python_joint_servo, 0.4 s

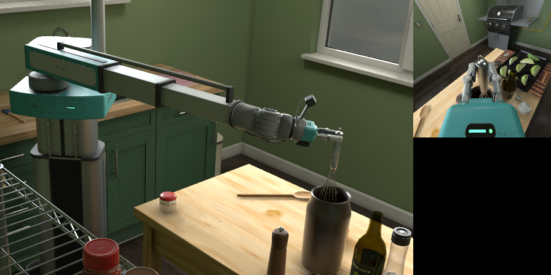R joints -54 225 242 77 -37 -75, 607 958 446, 0 99 -14, 100 -1 -8, 19. Torso joints 874. Camera 2048 610 1004, -93 -1 -37, -3 100 5
arm.servo_j([-0.940, 0.225, 0.242, 1.339, -0.648, -1.308])
arm.gripper.move(0.019)
torso.move(0.874)

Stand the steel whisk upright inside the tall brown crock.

arm.servo_j([-0.940, 0.224, 0.242, 1.370, -0.645, -1.333])
arm.gripper.move(0.000)
torso.move(0.826)
